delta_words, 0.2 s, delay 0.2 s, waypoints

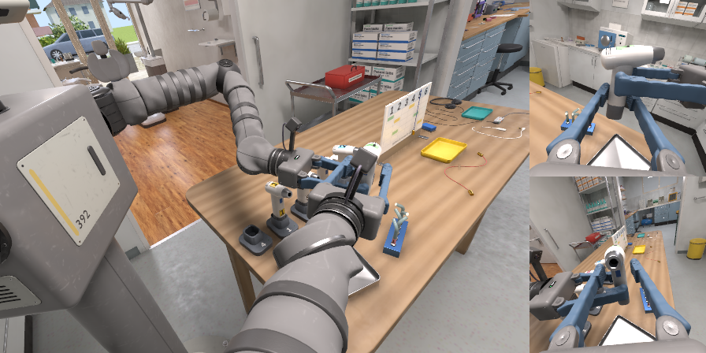R 154 278 403, 50 12 86, 86 6 -51, 50. L 153 314 408, 86 7 -51, -50 -3 -86, 32. Camera 1392, -7 56 83, 99 12 0

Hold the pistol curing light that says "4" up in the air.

R left 20 up 10 near 30 ccw 1 L left 1 up 1 tipaway 0 close 9
